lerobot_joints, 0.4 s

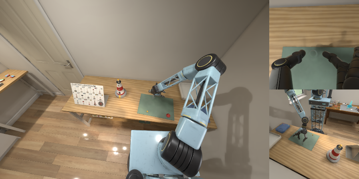R joints 32 66 37 116 46 -40 32, 738 -36 128, 48 -11 -87, -21 -98 0, 56, tips 0 -41 176, 30 124 157, 0 38 178, -30 124 158. Torso joints 740. Camera 16 206 1086, 63 2 -78, 3 -100 0
{"j1.pos": 32.0, "j2.pos": 65.9, "j3.pos": 36.5, "j4.pos": 115.7, "j5.pos": 45.6, "j6.pos": -39.6, "j7.pos": 31.9, "grip.pos": 37, "thumb_x.pos": 0.0, "thumb_y.pos": -40.9, "thumb_z.pos": 175.6, "index_x.pos": 30.3, "index_y.pos": 124.2, "index_z.pos": 157.3, "middle_x.pos": 0.0, "middle_y.pos": 38.3, "middle_z.pos": 177.5, "ring_x.pos": -30.3, "ring_y.pos": 123.7, "ring_z.pos": 157.9, "t1.pos": 740.3}

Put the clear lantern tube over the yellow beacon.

{"j1.pos": 31.5, "j2.pos": 71.2, "j3.pos": 35.3, "j4.pos": 113.2, "j5.pos": 41.1, "j6.pos": -41.3, "j7.pos": 33.9, "grip.pos": 37, "thumb_x.pos": 0.0, "thumb_y.pos": -41.2, "thumb_z.pos": 175.6, "index_x.pos": 30.3, "index_y.pos": 123.8, "index_z.pos": 157.5, "middle_x.pos": 0.0, "middle_y.pos": 37.8, "middle_z.pos": 177.4, "ring_x.pos": -30.3, "ring_y.pos": 125.2, "ring_z.pos": 157.4, "t1.pos": 740.3}
